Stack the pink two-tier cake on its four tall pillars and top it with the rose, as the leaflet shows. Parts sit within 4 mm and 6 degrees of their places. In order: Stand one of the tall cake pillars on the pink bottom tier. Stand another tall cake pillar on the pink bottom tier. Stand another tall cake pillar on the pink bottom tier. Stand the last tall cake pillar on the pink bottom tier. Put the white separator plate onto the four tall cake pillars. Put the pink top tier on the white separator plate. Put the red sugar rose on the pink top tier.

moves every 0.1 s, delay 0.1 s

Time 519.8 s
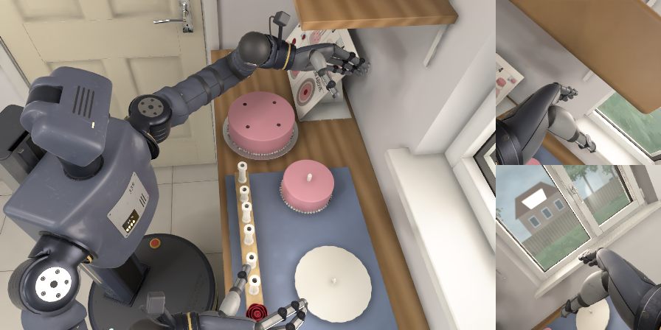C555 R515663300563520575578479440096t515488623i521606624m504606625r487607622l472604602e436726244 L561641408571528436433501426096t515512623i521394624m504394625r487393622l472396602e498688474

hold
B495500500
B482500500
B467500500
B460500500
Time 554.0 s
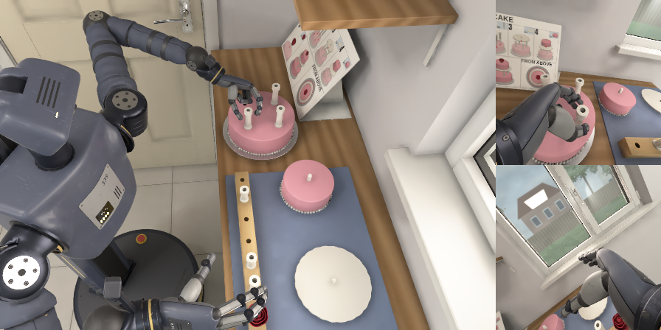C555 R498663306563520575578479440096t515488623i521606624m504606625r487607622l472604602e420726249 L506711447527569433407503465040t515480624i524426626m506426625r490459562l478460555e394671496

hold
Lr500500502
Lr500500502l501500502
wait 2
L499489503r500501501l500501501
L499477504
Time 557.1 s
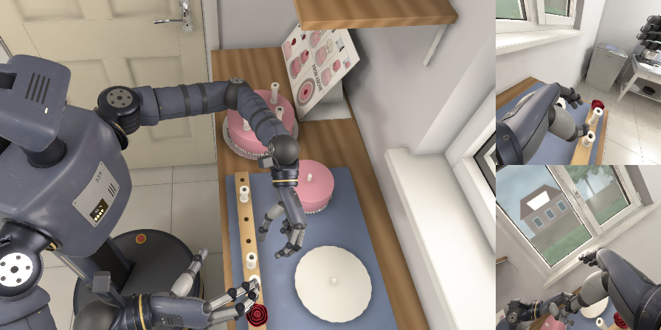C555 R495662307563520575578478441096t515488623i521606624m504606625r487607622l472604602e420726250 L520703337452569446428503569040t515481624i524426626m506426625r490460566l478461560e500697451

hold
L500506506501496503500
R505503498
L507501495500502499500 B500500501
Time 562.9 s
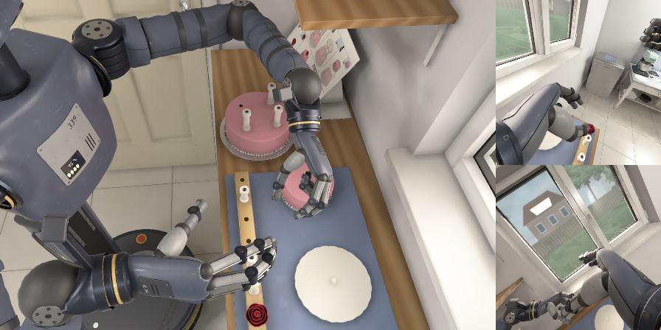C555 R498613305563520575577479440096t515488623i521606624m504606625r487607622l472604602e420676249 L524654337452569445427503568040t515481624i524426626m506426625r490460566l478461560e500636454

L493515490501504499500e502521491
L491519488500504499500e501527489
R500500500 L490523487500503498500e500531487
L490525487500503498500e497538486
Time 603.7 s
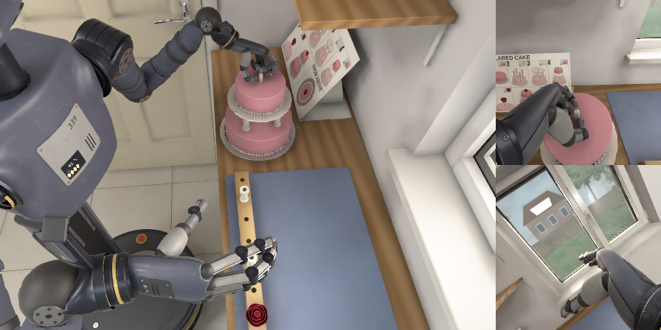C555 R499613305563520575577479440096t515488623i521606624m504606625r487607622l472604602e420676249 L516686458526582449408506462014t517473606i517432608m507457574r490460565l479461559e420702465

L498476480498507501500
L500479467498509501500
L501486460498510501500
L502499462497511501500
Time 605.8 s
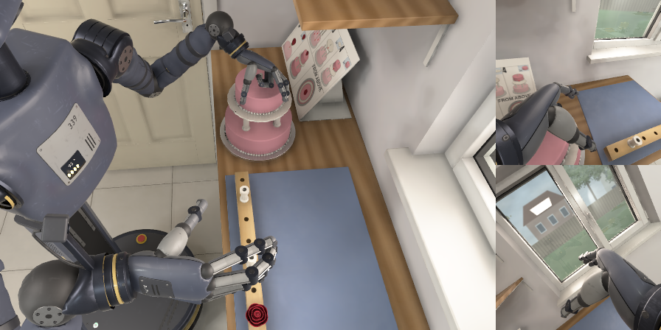C555 R499613305563520575577479440096t515488623i521606624m504606625r487607622l472604602e420676249 L516683434508578438401502490096t515512623i523394624m506394625r490460565l479461559e429700468

L499483500t500483501i500512501m500513500
L499488484500502500500i500513500m500513500
L500500465499503500500t500494500i501510500m500512500
L500509453498505501500t500497500i501505500m500505500
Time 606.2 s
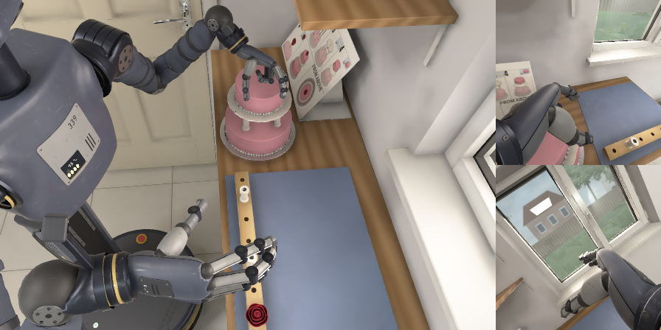C555 R498613306563520575577479440096t515488623i521606624m504606625r487607622l472604602e420676249 L516678432507578438400502491077t515497624i523406625m506405625r490460565l479461559e432698470

L500513448498507501500t500497500i500501500m500501500
L500514447498508500500t500498500i500502500m500502500
L500515448498508500500
L501516448498507501500
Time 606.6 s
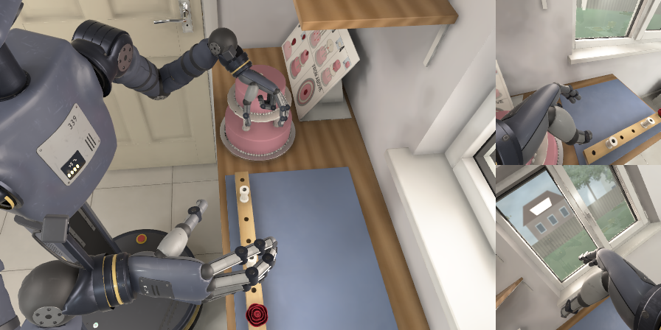C555 R499613305563520575577479440096t515488623i521606624m504606625r487607622l472604602e420676249 L516683410500577436400501500068t515494624i524411625m506410625r490460565l479461559e436701466

L501516448497507501500
L501517448497508500500e512511473
L501517448498508500500
L502517447498508501500
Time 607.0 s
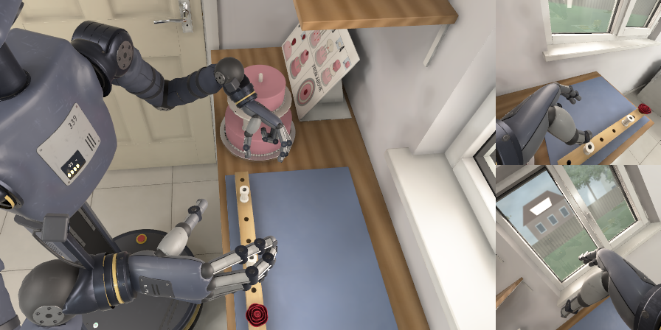C555 R499613306563521575577479440096t515488623i521606624m504606625r487607622l472604602e420676249 L516690388492574434401500512067t515494624i524413625m506412625r490460565l479461559e442705457

L502518448497507501500
L502518449497507500500
L502518449498508500500
L502519448498508500500
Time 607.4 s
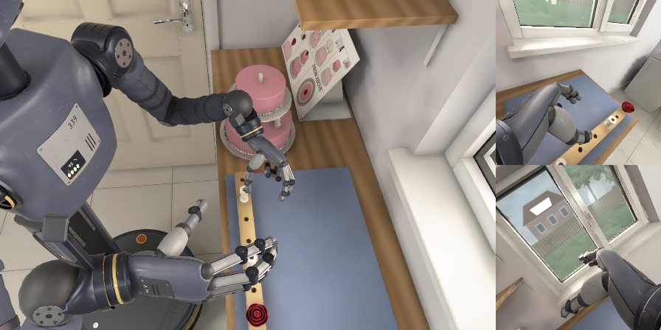C555 R499613305563521575577479440096t515488623i521606624m504606625r487607622l472604602e420676249 L516697366483572433403499523067t515494624i524413625m506412625r490460565l479461559e447709444

L503519448498507501500
L502519448498507501500
L503520449498507500500e513499472
L503521449497507500500e518495480
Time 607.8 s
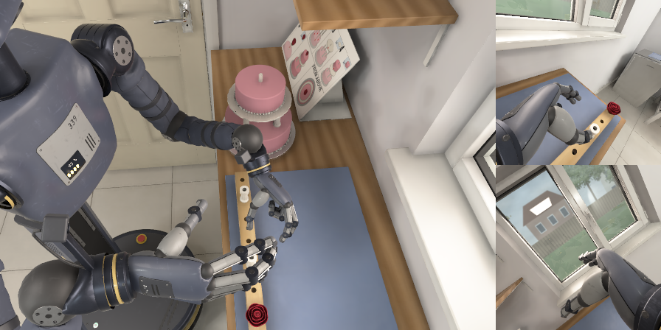C555 R499613305563521575577479440096t515488623i521606624m504606625r487607622l472604602e420676249 L516705343475570433406499535067t515494624i524413625m506412625r490460565l479461559e452710431

L503520451497508501500e525490487
L502520456498508501500e528488491
L502519462498507500500e523489488
L500517469498505500500e517491489
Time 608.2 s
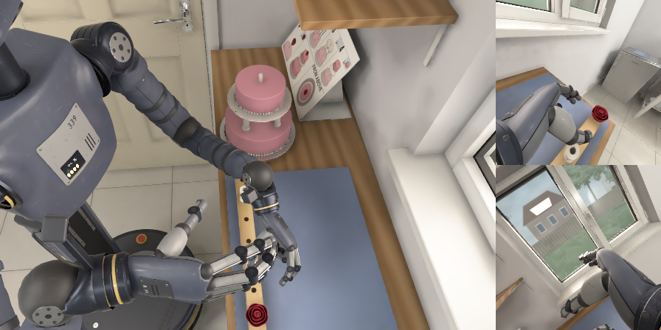C555 R498613305563520575577479440096t515488623i521606624m504606625r487607622l472604602e419676249 L517714322466568435411499546067t515494624i524413625m506412625r490460565l479461559e462706424

L498513477498503501500e513493493
L499508489e507496497
L501503497500500500500
hold
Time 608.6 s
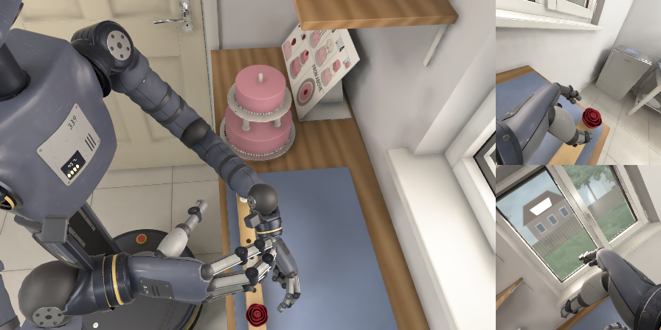C555 R498613305563520575577479440096t515488623i521606624m504606625r487607622l472604602e420676249 L516719312462566436414500551067t515494624i524413625m506412625r490460565l479461559e468703421

L500500501
L499501500
L496506494499500500500e502499501
L493511488e504498499
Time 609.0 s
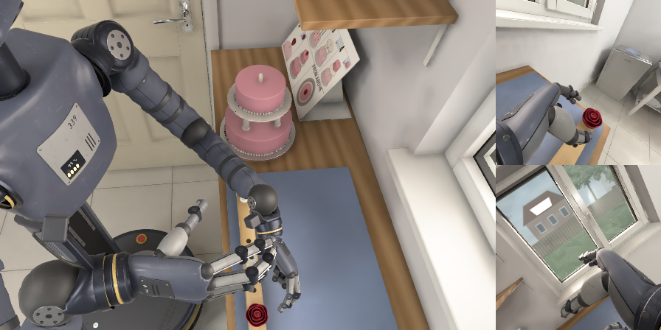C555 R499613305563520575577479440096t515488623i521606624m504606625r487607622l472604602e419676249 L516719312462566436414500551067t515494624i524413625m506412625r490460565l479461559e468703420

L492513487e501499495
L491512487t500495500i500504500m500504500
L492511489t500494500i500505500m500505500
L494509491i500505500m500505500
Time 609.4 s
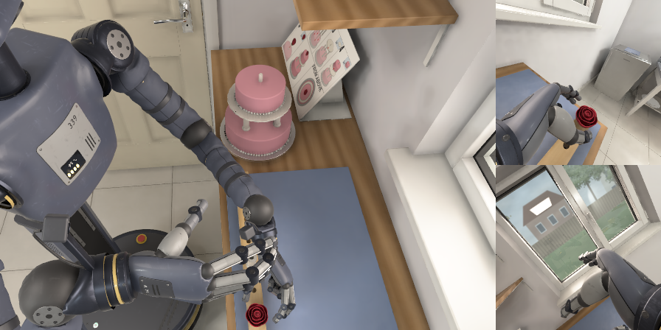C555 R499613305563520575577479440096t515488623i521606624m504606625r487607622l472604602e419676249 L513724307462566435414500551065t515493624i524414625m506413625r490460565l479461559e468703419

L497506494t500495500i500505500m500505500
L498503497t500496500i500505500m500505500
L499501499t500496500i500505500m500505500
Lt500496500i500505500m500505500
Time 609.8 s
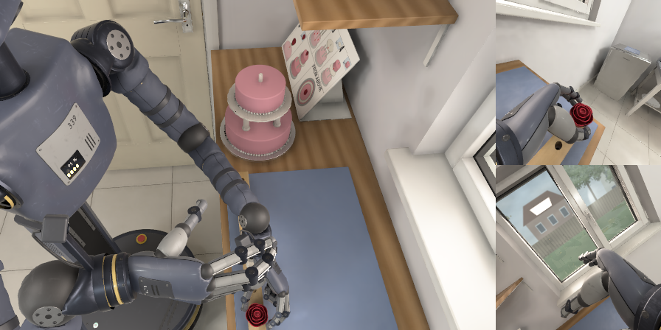C555 R498613305563520575577479440096t515488623i521606624m504606625r487607622l472604602e419676249 L511727304462566435414500551051t515486624i524420625m506420625r490460565l479461559e467704416

Lt499496500i500505500m500505500
Lt500501500i499500500m500505500
Lt500501500m500505500
Lt500499500i500501500m501500500
